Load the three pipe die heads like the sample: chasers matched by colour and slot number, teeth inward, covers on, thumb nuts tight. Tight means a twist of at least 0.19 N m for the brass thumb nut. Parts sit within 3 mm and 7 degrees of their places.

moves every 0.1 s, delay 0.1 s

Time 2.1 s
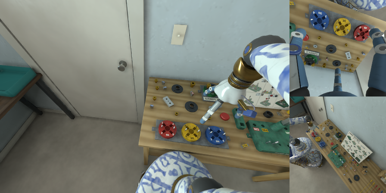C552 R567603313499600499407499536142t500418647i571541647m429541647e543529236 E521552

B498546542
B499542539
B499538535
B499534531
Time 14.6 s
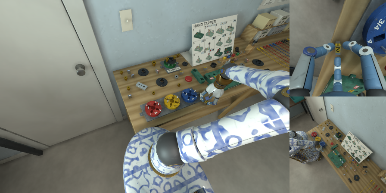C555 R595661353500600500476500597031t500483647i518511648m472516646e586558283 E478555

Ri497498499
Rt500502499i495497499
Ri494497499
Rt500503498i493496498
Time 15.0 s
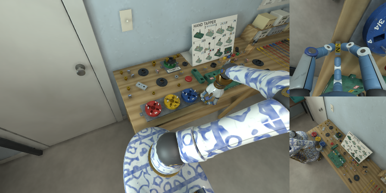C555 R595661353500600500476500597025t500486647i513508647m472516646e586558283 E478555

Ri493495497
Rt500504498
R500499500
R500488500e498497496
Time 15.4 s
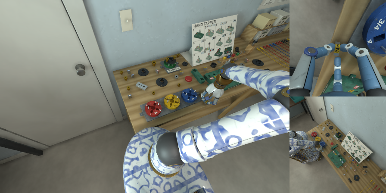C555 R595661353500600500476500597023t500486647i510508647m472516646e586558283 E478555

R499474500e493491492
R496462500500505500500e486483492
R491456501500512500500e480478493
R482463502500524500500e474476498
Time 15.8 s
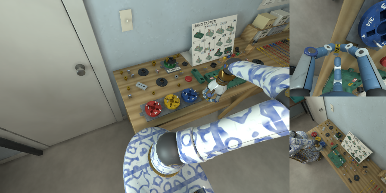C555 R594651353500600500479500598023t500486647i510508647m472516646e582554280 E478555

R472476502500537500500e469475504
R466487504500545500500e467476509
R464494504500547500500e467479511
R464498503501549500500e467482511
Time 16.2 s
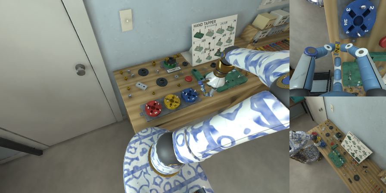C555 R586640354501600500519500598023t500486647i510508647m472516646e570543281 E478555

R464499503501549500500e468484511
R464499503501549501500e470486511
R464499504501549501500e471489510
R464500504500549500500e473492509
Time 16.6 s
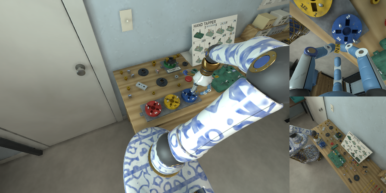C555 R569639355502600500584499554023t500486647i510508647m472516646e556536286 E478555

R463500503500549500500e476494508
R463499503500549501500
R464499503501549501500
R468500503500545501500
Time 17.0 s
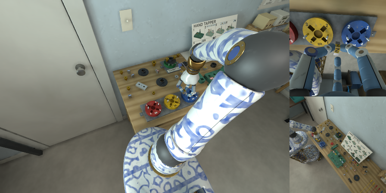C555 R555639356502600498600498493023t500486647i510508647m472516646e545533289 E478555

R473500503500538501500
R481506502500526500500
R489512501500515500500
R495511500
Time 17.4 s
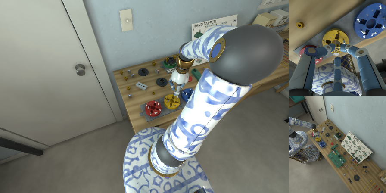C555 R542640357500600497576498435023t500486647i510508647m472516646e539532291 E478555

R499504500
R500500500
hold
hold
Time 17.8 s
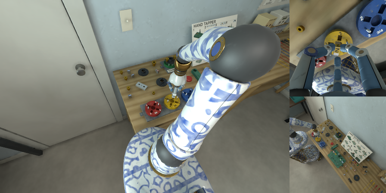C555 R540643357500600497572498431023t500486647i510508647m472516646e540532293 E478555

R503508500499497500500e510504505
R507518499498494499500e517508512
R506520500498494499500
R502514500
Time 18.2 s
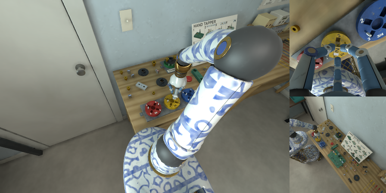C555 R542648357501600495576496435023t500486647i510508647m472516646e543534295 E478555

R500508499
R500505499
R500503500
hold
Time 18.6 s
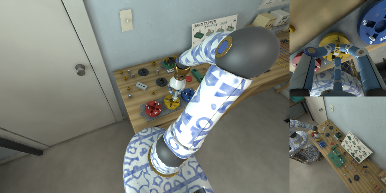C555 R542651357501600495577496436023t500486647i510508647m472516646e546536298 E478555

hold
R500501500500500501500
R501502500
R501502500500499501500
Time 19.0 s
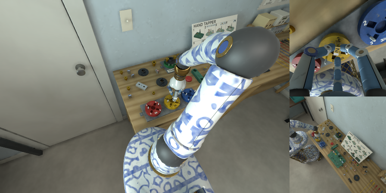C555 R542652357500600495577497436023t500486647i510508647m472516646e546536298 E478555

R500501499
R499501499
hold
R500501500
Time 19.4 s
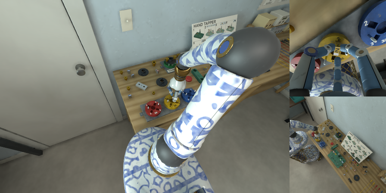C555 R542653357500600495577497436023t500486647i510508647m472516646e547536299 E478555

R500501500
R500502500
R500502500
hold
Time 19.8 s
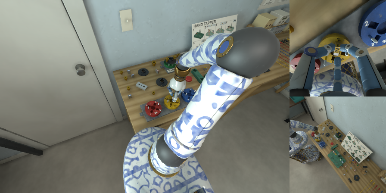C555 R542653357500600495577497436023t500486647i510508647m472516646e547536299 E478555

R500500500
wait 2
R500503500
R500506500
R500505500
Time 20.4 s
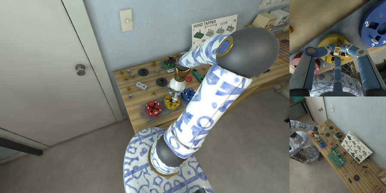C555 R542654357500600495577497436023t500486647i510508647m472516646e547537300 E478555

hold
hold
hold
Rt500488500i508505499
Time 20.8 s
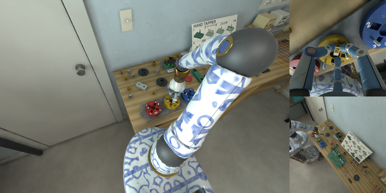C555 R542656357500600495577497436023t500486647i510508647m472516646e548537301 E478555

Rt500488498
Rt500490497i508505499
Rt500496500i508504501
Rt500501502i504501501
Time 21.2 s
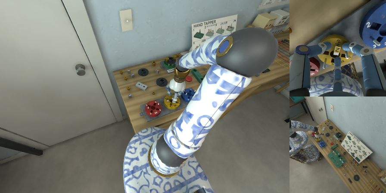C555 R542656357500600495577497436035t500475645i516512646m472516646e548537300 E478555

Rt500503502i502499501
hold
hold
hold
R500486500t500495500i505502500m503498500
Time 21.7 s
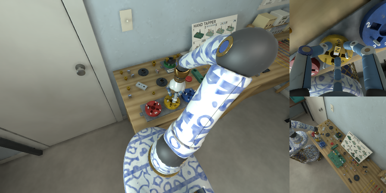C555 R542656357500600495577497436036t500477646i520512647m472516646e548537300 E478555

R499472500t500490500i508504499m500501500
R497461499499495500500t500491500i508504500m500501500
R494459500499488500500i505503500
R489470501500476500500m499500500e488493486
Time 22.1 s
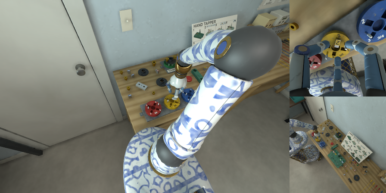C555 R542645357500600495579497438045t500469646i526515646m473516647e543534295 E478555

R483485501500466500500e496497493
R480495502499458500500e500500499
R478499502499454500500e501501501
R477500502500453500500e502501502
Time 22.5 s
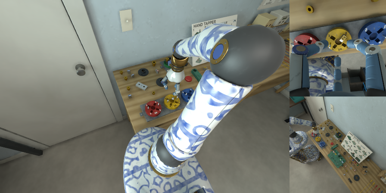C555 R537637357502600496596497472048t500467646i528516647m472516647e539532291 E478555

R477500502500453500500e503501502
R477500502500453501500e506502503
R477500502500453501500e508503504
R478500502500453501500e511504505
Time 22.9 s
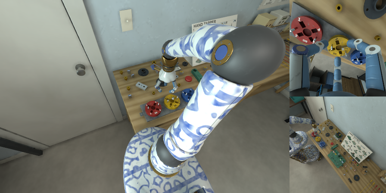C555 R526637358504600498588497548049t500467646i528516647m472516647e540532291 E478555

R477500502499453501500e513506507
R477500502499452501500e516508510
R477500502500453500500e518509512
R478500502500453500500
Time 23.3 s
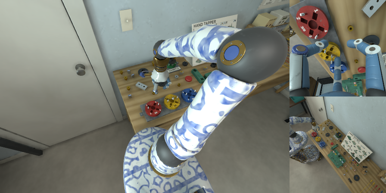C555 R516637359503600501535498594049t500467646i528516647m472516647e545534294 E478555

R477500502499453501500
R477500502499453501500e519515520
R477500502500453500500e518517522
R478500502500453500500
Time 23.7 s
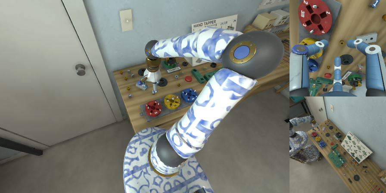C555 R506637359501600502466499594049t500467646i528516647m472516647e553540302 E478555

R478500502499453500500
R477500502499453500500
R477500502499453500500e506522527
R477500502500453500500e504523528
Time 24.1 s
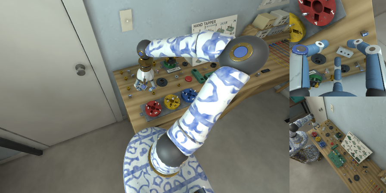C555 R498637360500600502418499557049t500467646i528516647m472516647e558548312 E478555

R477500502500453500500e501522527
R477500502500453499500e497521526
R477500502500453499500e494521526
R477500502500452499500e492520525
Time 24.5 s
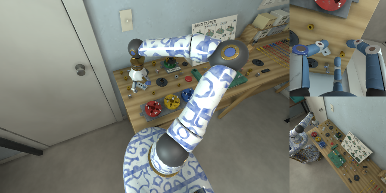C555 R487637361499600501402499482049t500467646i528516647m472516647e558557324 E478555

R477500502500453499500e489520524
R477501501500454500500
R478502501500456500500
R482511501500462499500
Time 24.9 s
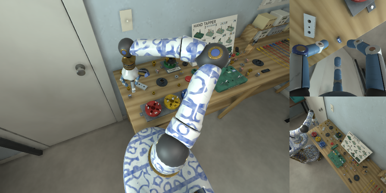C555 R478637362500600500430500428049t500467646i528516647m472516647e554566334 E478555

R487522502501471499500e491520517
R492528501501483500500
R497528500500492501500
R499517500
